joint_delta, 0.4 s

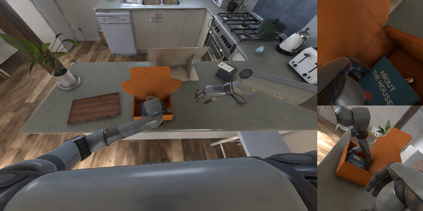R joints 18 92 -37 112 139 -42 -75, 465 -283 136, 8 24 -97, 34 91 25, 35, tips 17 21 123, 26 73 125, 6 73 125, -15 73 121. L joints 26 25 -65 105 -4 -85 70, 492 11 42, 1 13 -99, -100 1 -1, 96, tips 19 11 121, 29 -106 122, 6 -106 122, -18 -110 120. Torso joints 810. Base. Head -4 57. Camera 120 -5 651, 54 -4 -84, -7 -100 0

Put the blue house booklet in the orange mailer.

R500501500500501500500501t500499500i500500500r500500499 L495500491484492518510490t500496501i500505501m500504501r500500500 B500500500
